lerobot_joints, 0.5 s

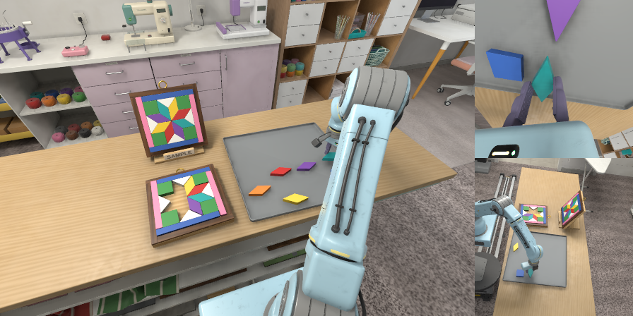R joints 38 44 -1 87 -14 57 11, 516 -360 914, 0 0 -100, 90 43 0, 33. Torso joints 516. Base. Head -17 45. Camera 18 160 1507, 68 -21 -71, -29 -96 0
{"j1.pos": 37.7, "j2.pos": 44.4, "j3.pos": -1.0, "j4.pos": 86.9, "j5.pos": -14.3, "j6.pos": 56.8, "j7.pos": 10.7, "grip.pos": 46, "t1.pos": 516.4, "forward.pos": 0.0, "left.pos": 0.0, "turn_left.pos": 0.0, "pan.pos": -17.0, "tilt.pos": 44.9}

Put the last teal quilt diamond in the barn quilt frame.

{"j1.pos": 31.2, "j2.pos": 34.2, "j3.pos": 2.7, "j4.pos": 99.0, "j5.pos": -18.3, "j6.pos": 54.8, "j7.pos": 4.5, "grip.pos": 33, "t1.pos": 516.3, "forward.pos": 0.0, "left.pos": 0.0, "turn_left.pos": 0.0, "pan.pos": -17.1, "tilt.pos": 44.9}
